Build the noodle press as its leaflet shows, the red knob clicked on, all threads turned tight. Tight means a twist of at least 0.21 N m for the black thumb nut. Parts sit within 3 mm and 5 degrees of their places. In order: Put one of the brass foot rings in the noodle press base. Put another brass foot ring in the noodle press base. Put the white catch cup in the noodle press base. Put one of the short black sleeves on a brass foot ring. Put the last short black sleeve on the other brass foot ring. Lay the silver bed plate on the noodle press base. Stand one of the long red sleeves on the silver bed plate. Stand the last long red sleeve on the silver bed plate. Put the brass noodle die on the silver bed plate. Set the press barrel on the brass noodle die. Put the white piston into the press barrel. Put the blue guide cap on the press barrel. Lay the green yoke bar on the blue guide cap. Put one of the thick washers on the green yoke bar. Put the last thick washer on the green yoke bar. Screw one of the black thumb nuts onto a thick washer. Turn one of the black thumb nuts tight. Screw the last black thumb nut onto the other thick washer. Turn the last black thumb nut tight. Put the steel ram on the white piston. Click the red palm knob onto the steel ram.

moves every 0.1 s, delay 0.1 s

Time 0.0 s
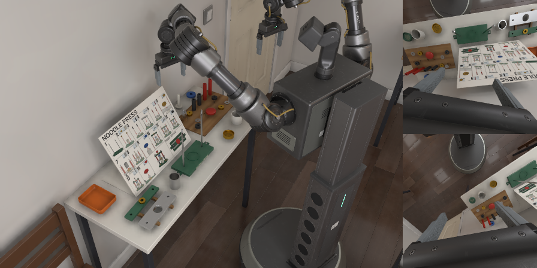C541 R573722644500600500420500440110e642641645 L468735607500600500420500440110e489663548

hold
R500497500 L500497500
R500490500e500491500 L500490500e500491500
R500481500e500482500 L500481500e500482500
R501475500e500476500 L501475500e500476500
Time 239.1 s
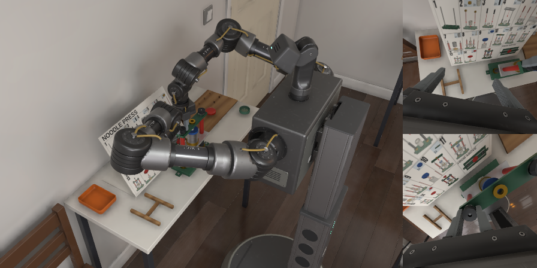C541 R479773570500600500588500547029e524686608 L454769533473587540582500557110e450689452

R501500499500561501500e500501501
R501500499500561501500e500500501
R500500499500561501500e500500501
R500500499500561501500e501498500
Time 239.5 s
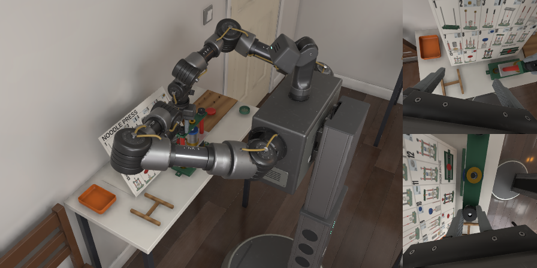C541 R479774570500600500590500456029e524686608 L454769533473587540582500557110e450689452

R500500499500560501500e500501501
R500500499500561501500e501499500
R500500499500561501500
R500500499500554500512e499506502
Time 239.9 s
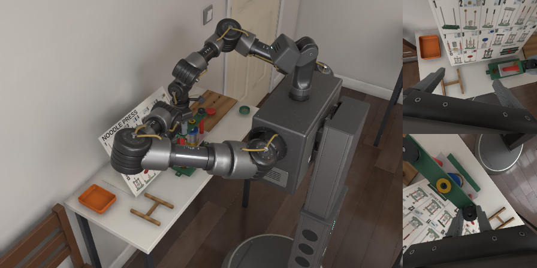C541 R479774570500600500539500408029e524686608 L454769533473587540582500557110e450689452

R500500500500515500500
R500500500500472501500
R500500500500446501500
R500500500500440500500e503485493
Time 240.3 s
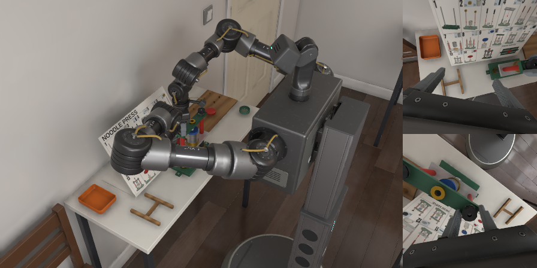C541 R479774570500600500543500410041e525685608 L454769532473587540582500557110e450689452

R500500501501439500500
R500499500501438500500
R501500500500439500500e504485492
R500499500500439500500
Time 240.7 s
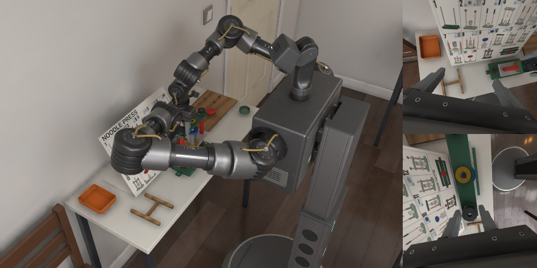C541 R479774570500600500592500461041e525681605 L454769532473587540582500557110e450689452

R501500501500438500500
R500500500500439500500
R500500500500439500500
R500499500500439500500e502495496
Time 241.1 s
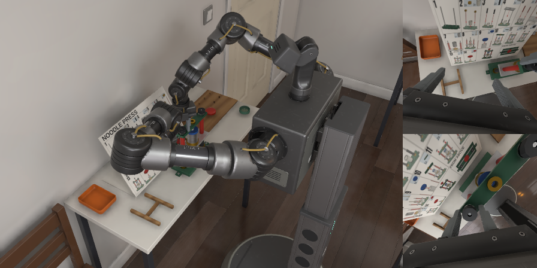C541 R479774570500600500590500543041e527675601 L454769533473587540582500557110e450689452

R501499500500439500500e501499500
R500500500500439500500e500501501
R500500501500439501500e500500500
R500500500500439500500e500500501
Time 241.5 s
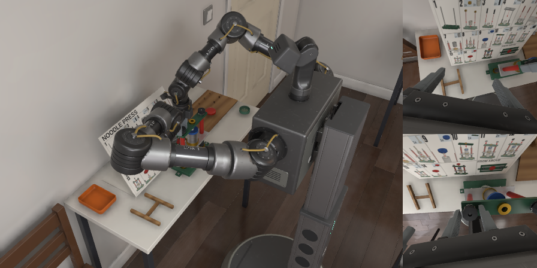C541 R479774570500600500519500598041e527674600 L454768533473587540582500557110e450689452

R501500500500439500500e500500501
R500500500500439500500e501498499
R500500500500438500500e501499500
R500499500500439500500e500501501
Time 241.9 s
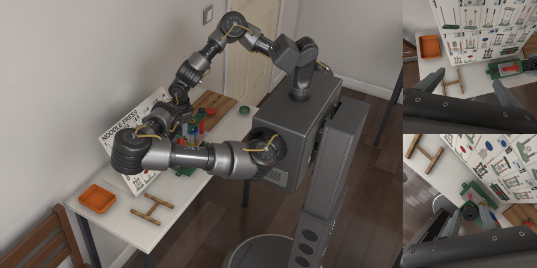C541 R479774570500600500449500586041e527674600 L454769533473587540582500557110e450689452

R500500500500439500500e500500500
R500500500500439500500e500500500
R500500500500438500500e500501501
R500500500500439500500e500500500
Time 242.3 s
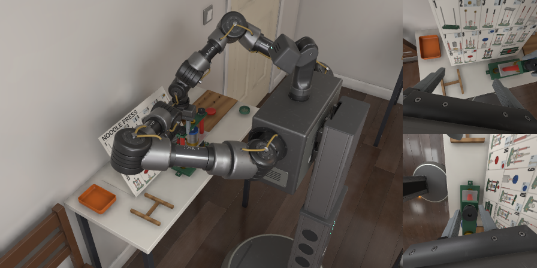C541 R479774570500600500402500520041e527674600 L454768533473587540582500557110e450689452

R501500500500438500500e500500500
R501500500500439500500
R500500500500439500500
R500499500500442501500
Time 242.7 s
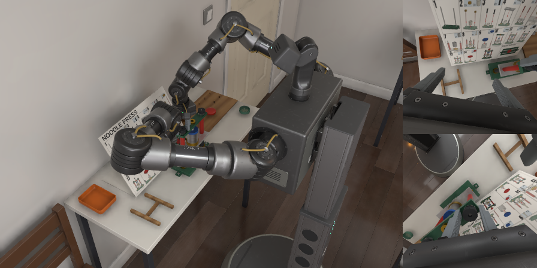C541 R479774570500600500419500441041e527673600 L454769533473587540582500557110e450689452

R500499500500462501500
R501500500500484500500
hold
R500500500
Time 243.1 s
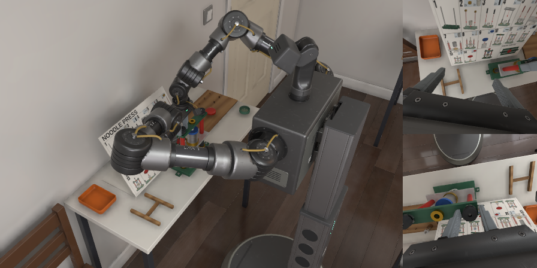C541 R479774570500600500453500412041e528670597 L454768532473587540582500557110e450689452

hold
R500500500500513500477
R500500500500535500500
R500500500500553500500
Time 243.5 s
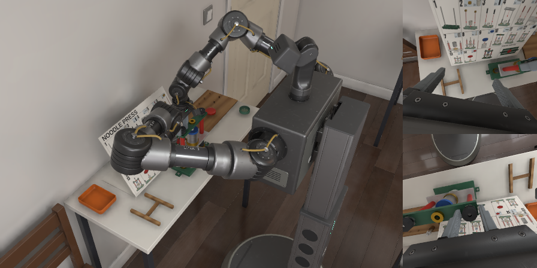C541 R479774570500600500443500418041e528670597 L454768532473587540582500557110e450689452

R500500500500560500500
R500500500500561500500
R500500500500562500500
R500500500500562500500
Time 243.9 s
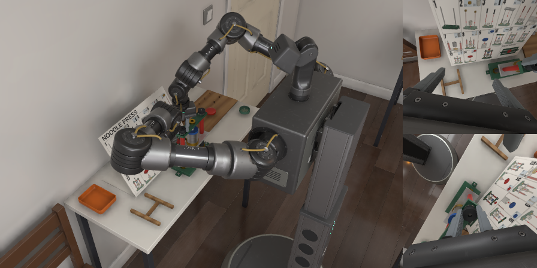C541 R479774570500600500401500483029e527675601 L454769533473587540582500557110e450689452

R500500500500562500500
R500500500499561500500
R500500500499561500500
R500500500500560500500
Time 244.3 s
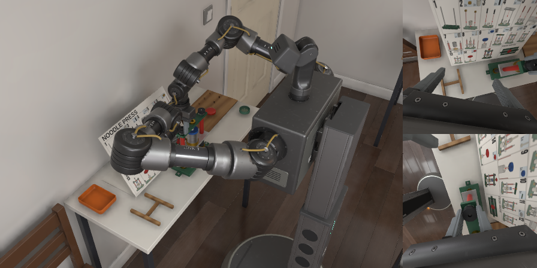C541 R479774570500600500429500570029e525683606 L454769533473587540582500557110e450689452

R500500500500560500500
R501500500500561500500e499505503
R501500500500561500500
R501500500500562500500e501499501
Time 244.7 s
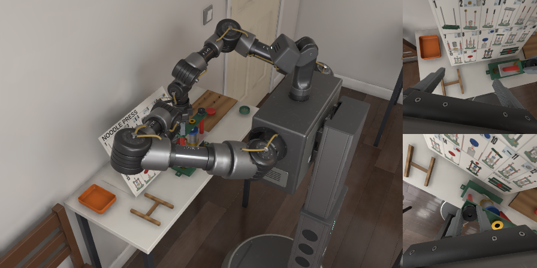C541 R479774570500600500493500600029e524686607 L454769533473587540582500557110e450689452

R501500500500562500500e501498500
R501500500500561500500e501498500
R501500500500561500500e500501501
R501500500500562500500e500501501
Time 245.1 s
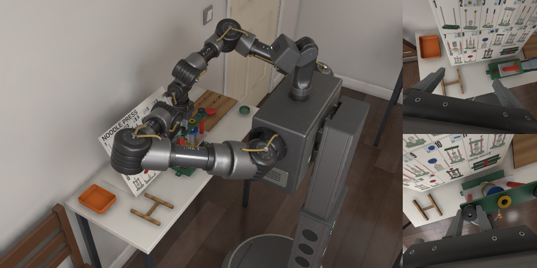C541 R479774570500600500569500572029e524686608 L454769533473587540582500557110e450689452

R500500499500561501500e501498500
R500500499500561501500e500500500
R500500499500561501500e500500500
R500500499499561500500e500501502
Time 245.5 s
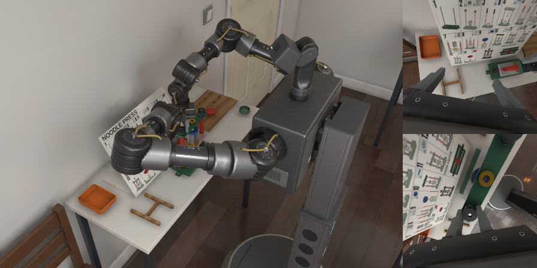C541 R479774570500600500600500497029e524686607 L454769533473587540582500557110e450689452

R500500499499562500500e501499501
R500500499500562500500e500503502
R500500499500562500500e500500500
R500500500500561500500e500502502
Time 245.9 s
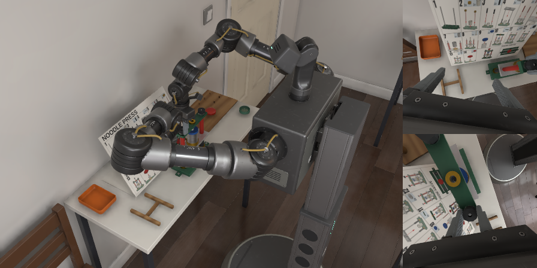C541 R479774570500600500565500424029e524686608 L454769533473587540582500557110e450689452

R500500500500561500500e500499499
R500500500500536500512
R500500500500492500500
R500500500500456500500e503488495
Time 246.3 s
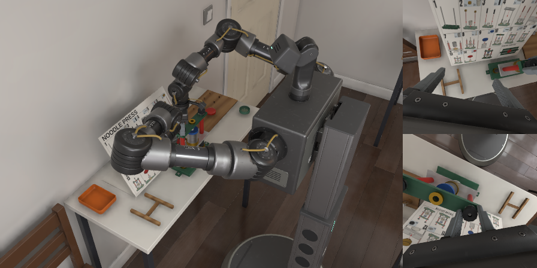C541 R479774570500600500515500401041e524685607 L454769533473587540582500557110e450689452

R500500500500441500500
R500500500500440500500
R500500500500439500500e504485492
R500499500500439501500
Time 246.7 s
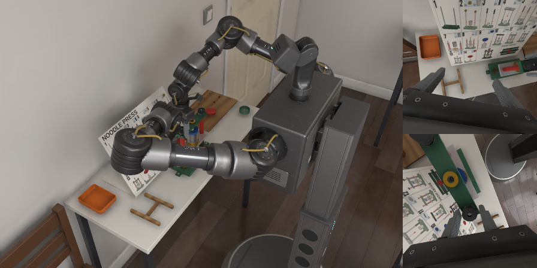C541 R479774570500600500576500435041e525681605 L454768532472587540582500557110e450689452

R501499500500439500500
R501500500500439500500
R500500500500438500500
R500500500500438501500e503492494
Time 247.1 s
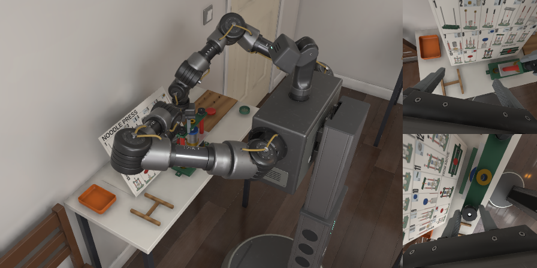C541 R479774570500600500597500523041e527675601 L454769533473587540582500557110e450689452

R500499500500439500500e501498499
R500499500500440500500
R500500501500439500500e500499499
R501500500500438500500e500500501
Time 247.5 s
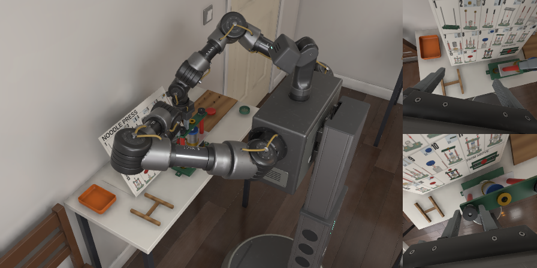C541 R479774570500600500558500581041e527674600 L454768533473587540582500557110e450689452

R501500500500438500500e500502502
R500500500500438500500e500500500
R500500500500439500500e500501500
R500500500500439500500e500501501
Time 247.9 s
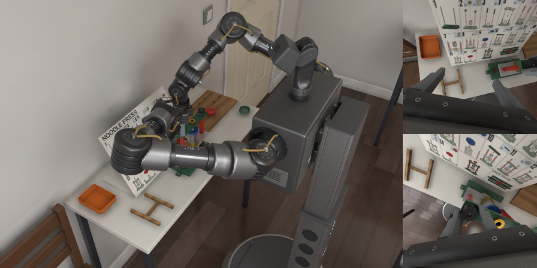C541 R479774570500600500478500598041e527674600 L454769533473587540582500557110e450689452

R500500500500439500500e500500501
R500500500500439500500e500500501
R500500500500439500500
R500500500500440500500e501499500
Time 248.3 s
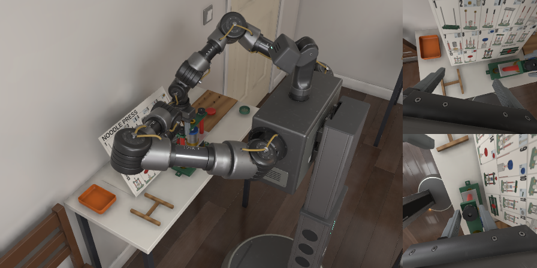C541 R479774570500600500413500549041e527674600 L454769533473587540582500557110e450689452

R500499500500440500500e500501503
R500500500500439500500
R500500500500439500500
R501500500500439500500
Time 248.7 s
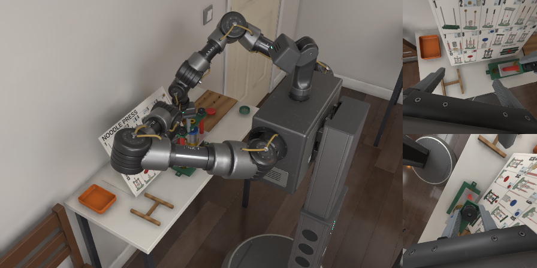C541 R479774570500600500405500468041e527674600 L454769533473587540582500557110e450689452

R500499500500439500500
R501499500500451500500
R500500500500473500500
hold
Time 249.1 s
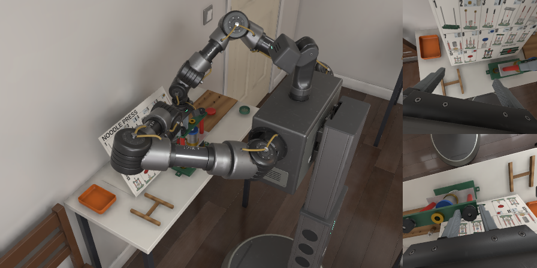C541 R479774570500600500452500412041e528669595 L454769532473587540582500557110e450689452

R500500501
hold
R500499500500504500477
R500499500500522500500
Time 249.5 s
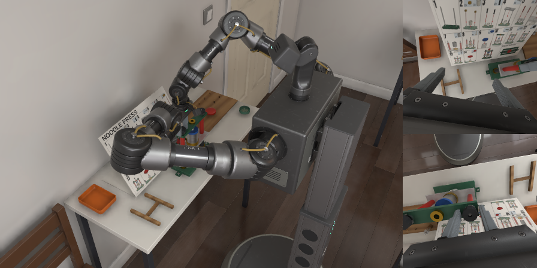C541 R479774570500600500451500413041e528669595 L454769533473587540582500557110e450689452

R500500500500542500500
R500500500500554500500
R500500500500557500500
R500501500500557500500
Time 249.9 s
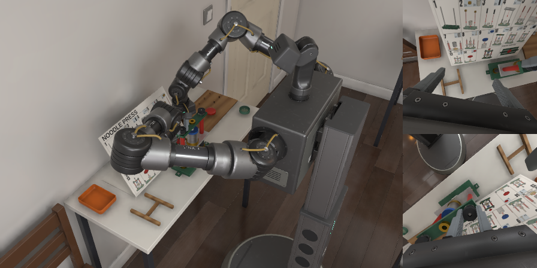C541 R479774570500600500408500460029e527673599 L454769533473587540582500557110e450689452

R500501500500557500500
R500501500500557500500
R500501500500558500500
R500501500500557500500
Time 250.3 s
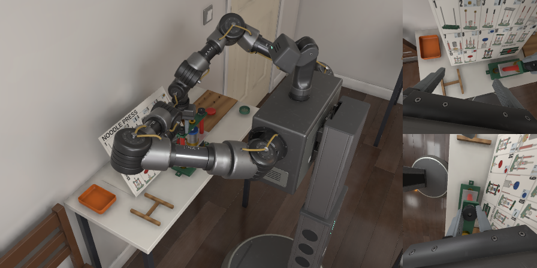C541 R479774570500600500407500536028e526678603 L454768533473587540582500557110e450689452

R501501500500557501500
R501501500500557501500
R501501500500557500500
R501501500500558500500
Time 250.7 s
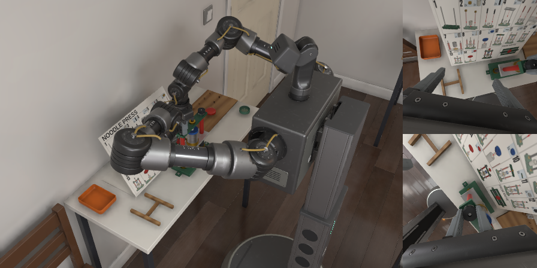C541 R479774570500600500450500587028e525682606 L454769533473587540582500557110e450689452

R501501500500557501500e499507504
R501501500500558501500e500503502
R501501500500557500500e501500501
R501501500500558500500e500501501
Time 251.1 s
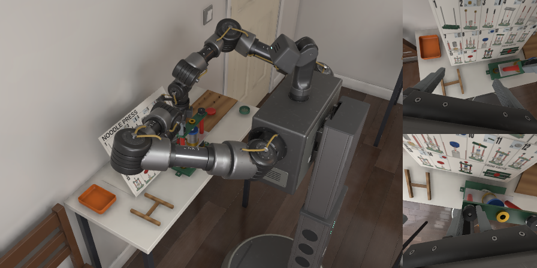C541 R479774570500600500526500597029e524686608 L454769532473587540582500557110e450689452

R501501500500557500500e500500501
R501501500500558500500e500501501
R501501500500556500500e500500500
R501501500500548500500e500499499
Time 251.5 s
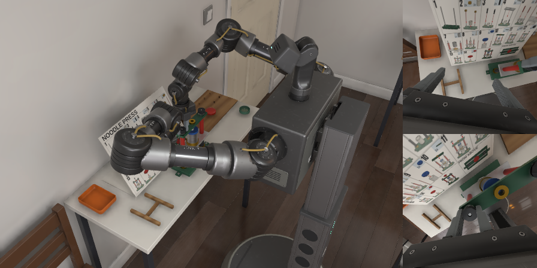C541 R479774570500600500587500550028e524686608 L454769532473587540582500557110e450689452

R501501500500541500500
R501501500500536500500e501500501
R501501500500535500500e501498500
R501501500500535500500
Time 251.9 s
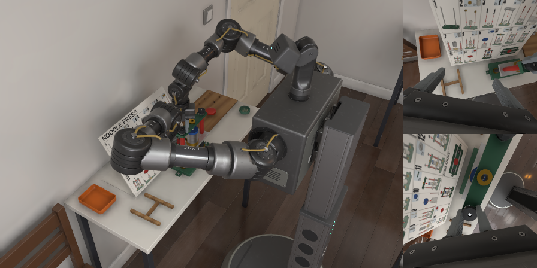C541 R479774570500600500600500491028e524685608 L454769533473587540582500557110e450689452

R501501500500533500500
R501501500500526500500e500502502
R501501500500518500500
R501501500500514500500e502495499
